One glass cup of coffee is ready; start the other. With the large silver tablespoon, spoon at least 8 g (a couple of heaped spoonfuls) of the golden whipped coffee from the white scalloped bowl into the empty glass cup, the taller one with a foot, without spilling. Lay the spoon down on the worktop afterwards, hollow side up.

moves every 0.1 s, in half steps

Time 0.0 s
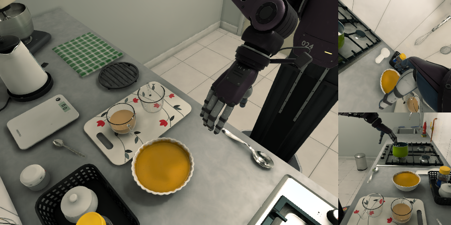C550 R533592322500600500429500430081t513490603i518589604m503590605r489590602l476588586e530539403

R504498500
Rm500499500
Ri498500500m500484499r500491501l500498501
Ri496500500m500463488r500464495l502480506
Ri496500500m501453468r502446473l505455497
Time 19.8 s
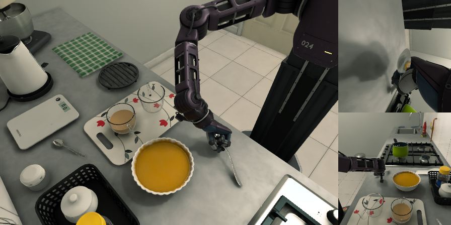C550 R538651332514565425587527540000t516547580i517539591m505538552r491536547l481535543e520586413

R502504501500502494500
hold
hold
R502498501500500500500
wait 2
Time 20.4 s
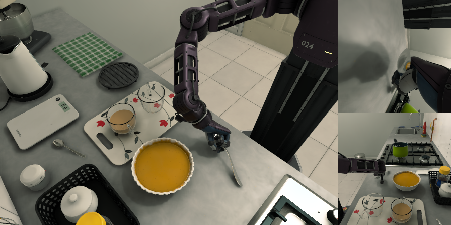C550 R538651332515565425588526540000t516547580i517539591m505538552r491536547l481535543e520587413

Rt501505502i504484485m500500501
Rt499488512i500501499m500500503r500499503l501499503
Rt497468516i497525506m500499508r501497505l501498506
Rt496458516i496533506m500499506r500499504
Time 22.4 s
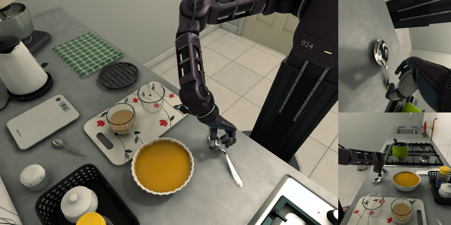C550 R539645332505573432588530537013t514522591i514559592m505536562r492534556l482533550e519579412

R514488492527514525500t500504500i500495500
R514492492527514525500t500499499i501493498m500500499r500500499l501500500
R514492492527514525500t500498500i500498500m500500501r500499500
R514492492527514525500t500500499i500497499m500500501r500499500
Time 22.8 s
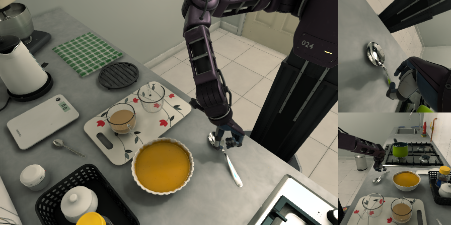C550 R541644331486583446586538536010t514523590i515554591m505536562r492533555l482533550e522567402

R514494492527514525500t501510496i502490496m500500498r500500499l500500499
R514496492527514525500t501502500i500501500m500501500r500501500l500500501e534468444
R512496492527514525500t500499501l500500501e534478449
R512496492525514524500m500500501r500500501l500500501e534488449
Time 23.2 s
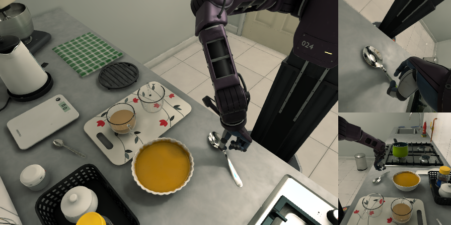C550 R542643330468587463582545535007t515526590i515553591m505537562r492534555l482533550e528560392

R512496492525514524500e534496449
R514498490527514525500e535504451
R514498490527514525500e538510450
R514500492526514522500e537516452
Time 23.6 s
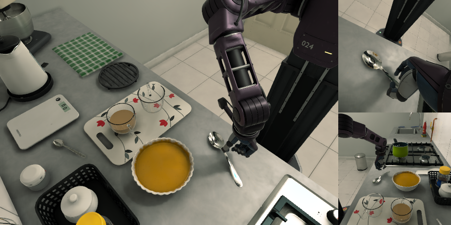C550 R543643329453586480578551536009t514524590i515555591m505537562r492534556l482533550e535560382

R512500492524512522500e534520459
R511500493521510518500e533518463
R508502495514508514500e524514475
R507504498507506509500e517506483
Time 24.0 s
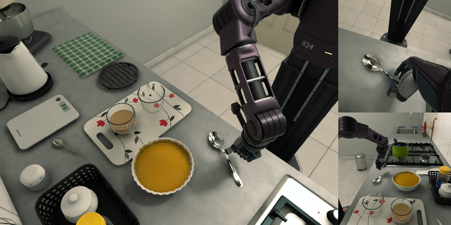C550 R544643328441581496574555537009t514524590i515555591m505537562r492534556l482533550e541563375

R504502501504502506500
R502500501
R502498501500500500500
hold
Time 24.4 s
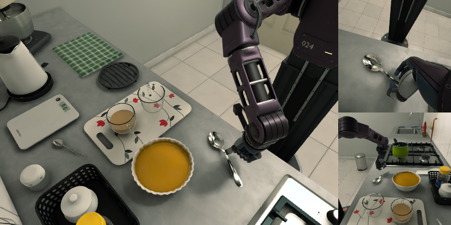C550 R544643328440580498574556538009t514524590i515555591m505537562r492534556l482533550e542564374

hold
R502512501
R501526503
R501542503
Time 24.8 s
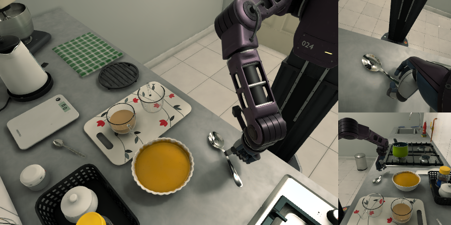C550 R544646328440580497574556538009t514524590i515555591m505537562r492534556l482533550e542565374

R499548502
R497544501
R498536499
R498524499
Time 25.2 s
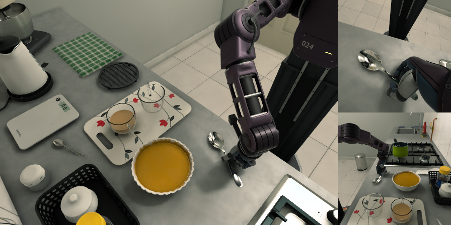C550 R543655328440580498574556538009t514524590i515555591m505537562r492534556l482533550e543571373

R498514499
R500506500
hold
Ri499501501
hold
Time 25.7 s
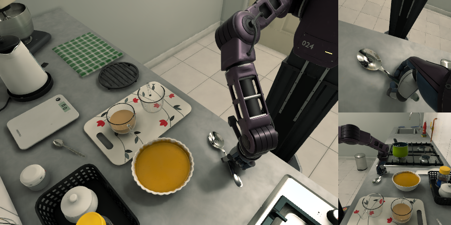C550 R543655328441581497574556538008t514524590i515553591m505537562r492534556l482533550e543573372

Ri499502502
Rt500505500i500497501
R498502499i500496501
hold
Ri500495500
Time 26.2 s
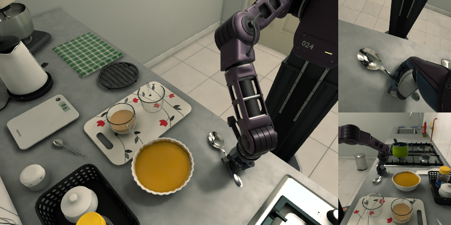C550 R543656328441580497574556538002t514529590i515549592m505537562r492534556l482533550e543573372

Ri500495500
Rt500502500
Rt500501500i500499500
Rt502508496i502492495m500500499r500500499l500500499
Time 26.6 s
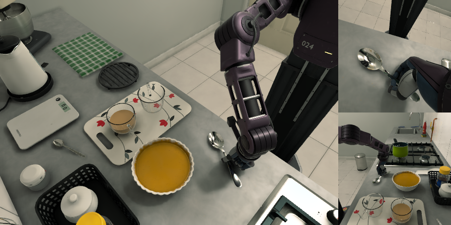C550 R543656328440580497574556538000t514529591i515546592m505536562r492534556l482533550e543573372

Rt503517489i504484488m500500497r500500497l500500498
Rt504523483i505479482l501500498
Rt503519486i503483486m500500497l501500498
Rt504520487i504482487m500500497r500500498l501500498
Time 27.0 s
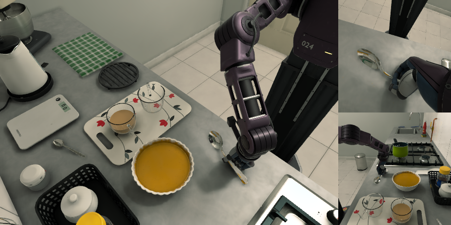C550 R543656328440580497574556538000t515533588i517542589m505537559r492534553l483533548e543573372

Rr500500498
Rt504521486i504481486m500500497r500500498l500500498
Rt505522484i505481484r500500498l500500498
hold
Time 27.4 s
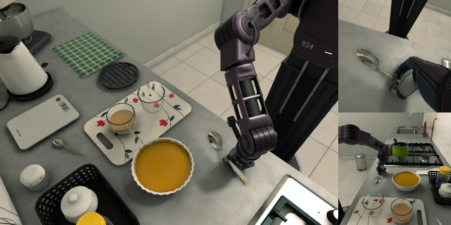C550 R543656328440580497574556538000t514534589i516542590m506537555r492533550l482533545e543573372

Rm500500498r500500498l500500498
R502496501
R502484501
R503468499m500501499r500501499l500501499
R502450501
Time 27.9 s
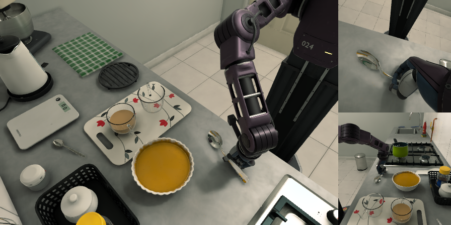C550 R543653328440580497574556538000t514534589i516542590m506537554r492534549l482533544e543571373

R504438501
R504438501
R502446501i505481484r499501499l500501499
R502460501
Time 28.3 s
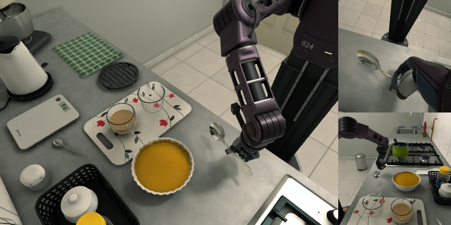C550 R543642328440580497574556537000t514534589i516542590m506538553r492534548l482534543e541563375

R503470499
R503484499
hold
R502498501
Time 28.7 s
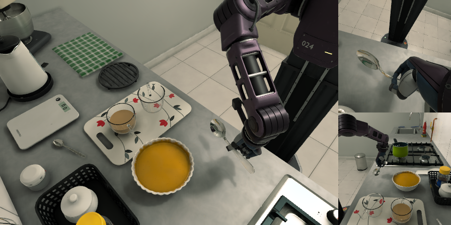C550 R543638328440580497574556538000t514534589i516542590m506538553r491535547l482535543e541561375

hold
hold
R488480491494500500500
R471462481487500500500
R450438469477502500500
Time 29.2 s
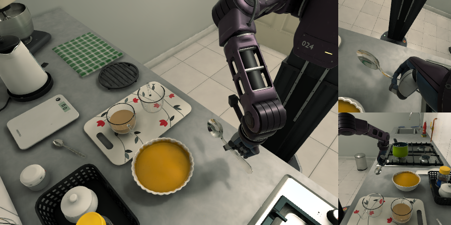C550 R539634326441580493574558535000t514534589i516542590m506538553r491535547l482535543e540559377

R437428462470502500500
R426426453464502499500
R420440451462502499500
R416458445460504500500
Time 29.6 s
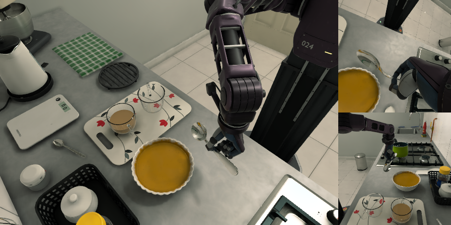C550 R524621316441577476575563519000t514534589i516542590m506538553r491535547l482535543e536556382

R413472442459506502500
R415488443458508504500
R416498445459510502500
R425502451461508501500
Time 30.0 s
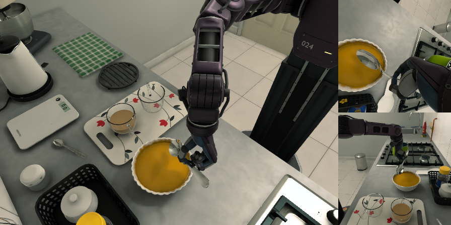C550 R507618305439568459576565497000t514534589i516542590m506538553r491535547l482535543e534561383

R437504457468508501500
R453504465475506504500
R469504475482504502500
R483502487489502502500
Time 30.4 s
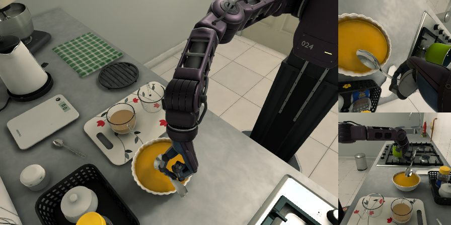C550 R498619299437561452575564484000t514534589i516542590m506538553r491535547l482535543e535568381

hold
R503498499
hold
hold
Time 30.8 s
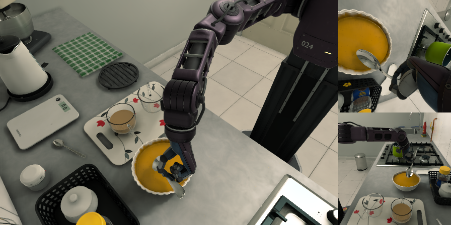C550 R497619298437560451574565483000t514534589i516542590m506538553r491535547l482535543e535569381

R505512498498500499500
R505528498496500499500t506522482i505481485r500501499
R508546501496500499500
R511554506496500499500
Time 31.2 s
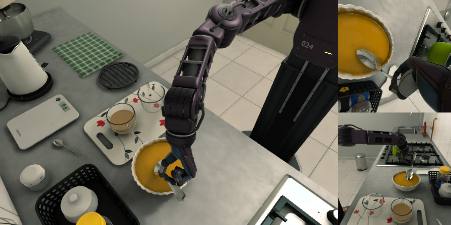C550 R498625298437560450575564482000t515533589i516542590m506538553r491536547l482535542e534572381

R512556513496500499500
R512552519
R511544521504500501500
R507536522511500504500
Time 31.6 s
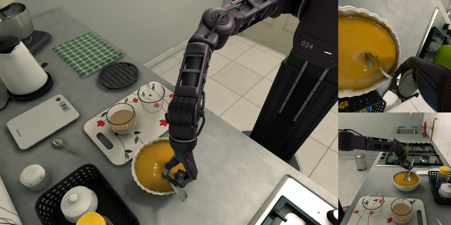C550 R499635301437560450575564482000t515533589i516542590m506538553r491536547l482535542e532576385

R504524518519500507500
R501512515524500509500
R500500511524500511500
R501492509524500511500
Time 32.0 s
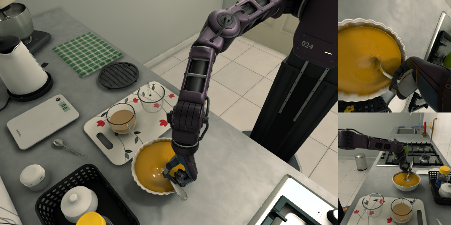C550 R499638304434562458572569490000t515533589i516542590m506538553r491536547l482535542e534576382

R502488505520500510500
R501486503517500506500
R501484503513500505500
R503482503511500504500
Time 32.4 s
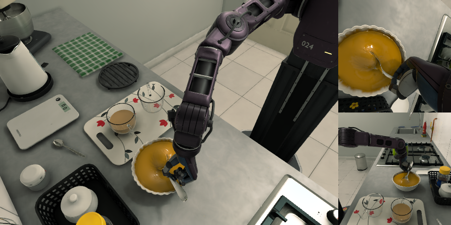C550 R498635305431564465568573499000t515533589i516542590m506538553r491536547l482535542e538575377

R504482501511500506500
R504480501509500505500
R501480503509500503500
R501476503507500503500
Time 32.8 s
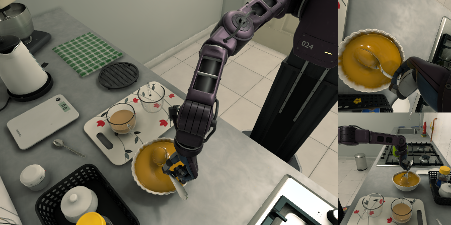C550 R498632306430564469566575504000t515533589i516542590m506538553r491536547l482535542e540574375

R503474503
R503472503503500503500
R502472505
R500474504504500501500
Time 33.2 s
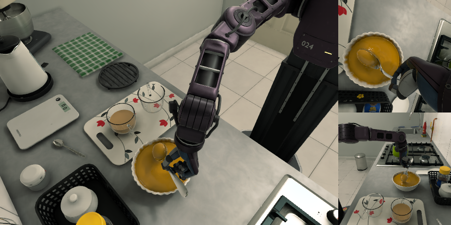C550 R498627306429563470565576505000t515533589i516542590m506538553r491536547l482535542e541571375

R501478503
R504482501
R504488501
hold
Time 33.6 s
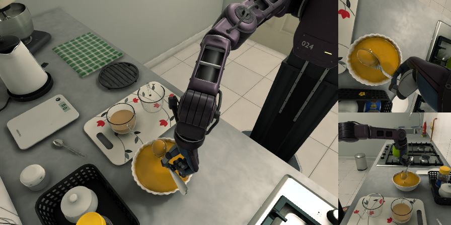C550 R498624306429564471565576506000t515533589i516542590m506538553r491536547l482535542e541569375

hold
hold
hold
hold
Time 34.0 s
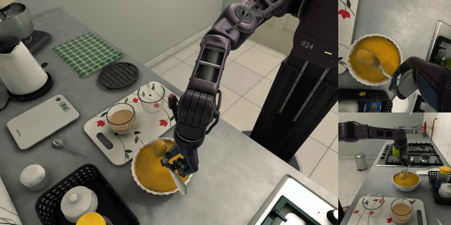C550 R498624306429564471565576506000t515533589i516542590m506538553r491536547l482535542e541569375

hold
hold
hold
hold
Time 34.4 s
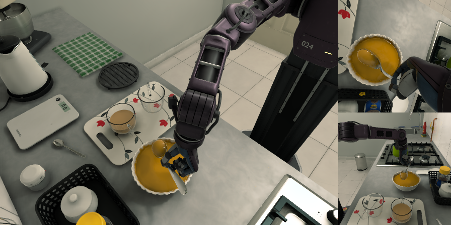C550 R498624307429564471565576506000t515533589i516542590m506538553r491536547l482535542e541569375

hold
hold
Ri504482486
hold
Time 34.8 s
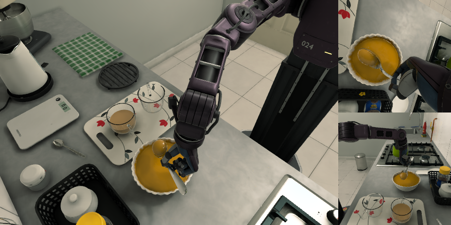C550 R498624307429564471565576506000t515533589i516542590m506538553r491536547l482535542e541569375

hold
hold
hold
hold
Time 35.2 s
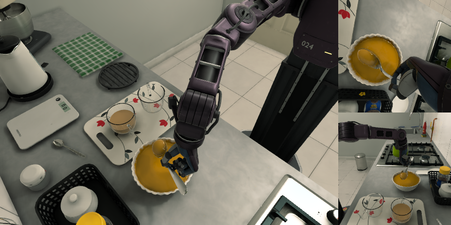C550 R498624307429564471565576506000t515533589i516542590m506538553r491536547l482535542e541569375

hold
hold
hold
hold
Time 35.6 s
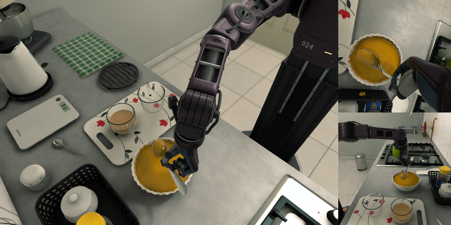C550 R498624307429564471565576506000t515533589i516542590m506538553r491536547l482535542e541569375

hold
hold
hold
hold
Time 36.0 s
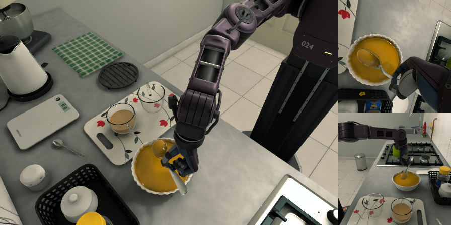C550 R498624307429564471565576506000t515533589i516542590m506538553r491536547l482535542e541569375

hold
hold
hold
hold
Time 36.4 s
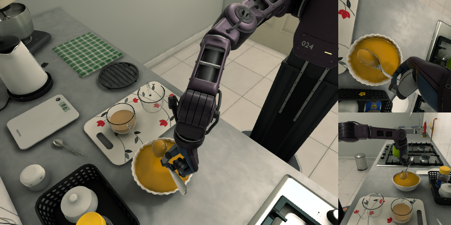C550 R498624307429564471565576506000t515533589i516542590m506538553r491536547l482535542e541569375

hold
hold
hold
hold
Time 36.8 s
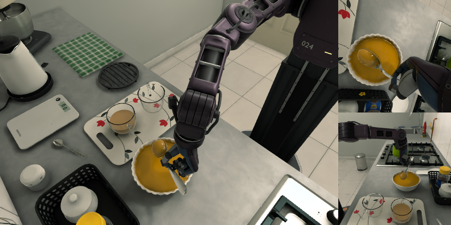C550 R498624307429564471565576506000t515533589i516542590m506538553r491536547l482535542e541569375

hold
hold
hold
hold
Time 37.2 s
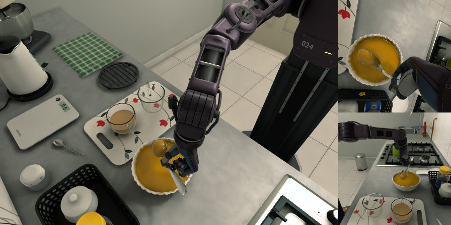C550 R498624307429564471565576506000t515533589i516542590m506538553r491536547l482535542e541569375

hold
hold
hold
Rt505523481
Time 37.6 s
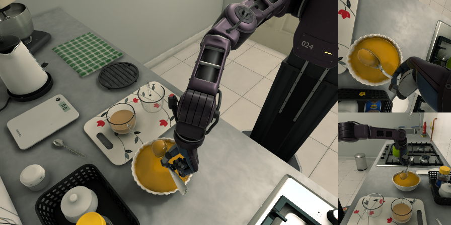C550 R498624307429564471565576506000t515533589i516542590m506538553r491536547l482535542e541569375

hold
hold
hold
hold
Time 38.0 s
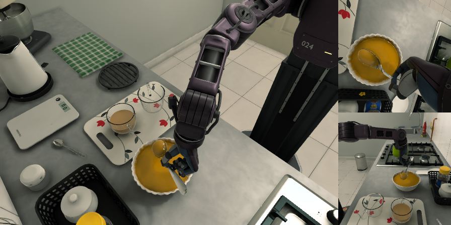C550 R498624307429564471565576506000t515534590i516542591m506538553r491536547l482535542e541569375

hold
hold
hold
hold
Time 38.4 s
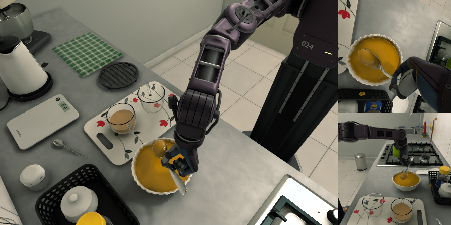C550 R498624307429564471565576506000t515534590i516542591m506538553r491536547l482535542e541569375

hold
hold
R497494509500510500500
R489490519500518500500
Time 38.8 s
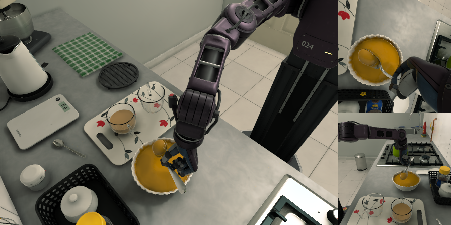C550 R498624307428564472565575505000t515534590i516542591m506538553r491536547l482535542e541569375

R477484532498528499500
R470480540498536499500
R466476545496540499500
R467478548496540499500
